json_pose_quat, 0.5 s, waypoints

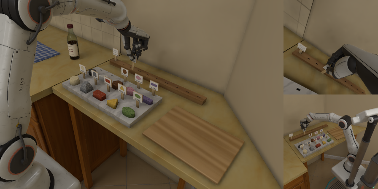R 764 141 124, 7 0 -100, 100 -4 7, 0, tips 22 56 177, 34 78 178, 9 76 178, -14 58 85, -30 58 77. Base. Camera -27 -471 604, 67 46 -58, 59 -80 4
{"arm": {"position": [0.764, 0.141, 0.124], "rotation": [0.024, 0.720, 0.693, 0.025], "gripper": 0.000, "thumb": [0.022, 0.056, 0.177], "index": [0.034, 0.078, 0.178], "middle": [0.009, 0.076, 0.178], "ring": [-0.014, 0.058, 0.085], "little": [-0.030, 0.058, 0.077]}, "base": [0.000, 0.000, 0.000]}

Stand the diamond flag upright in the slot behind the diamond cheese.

{"arm": {"position": [0.703, 0.249, 0.124], "rotation": [0.028, 0.718, 0.695, 0.026], "thumb": [0.023, 0.066, 0.174], "index": [0.033, 0.073, 0.176], "middle": [0.009, 0.070, 0.175], "ring": [-0.014, 0.059, 0.080], "little": [-0.030, 0.059, 0.073]}}
